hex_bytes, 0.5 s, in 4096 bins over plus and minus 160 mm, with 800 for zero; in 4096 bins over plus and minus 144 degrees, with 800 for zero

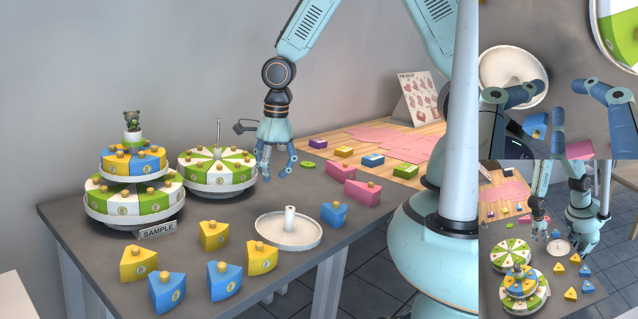R 97 343 855, 0 100 0, 39 0 92, 40, tips 0 -28 146, 24 14 146, -24 14 146. Base. Camera 455, 2 34 94, 100 -5 0

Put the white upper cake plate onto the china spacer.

4624D88D77FE8038F8B7D800800800800800800800800800800800800
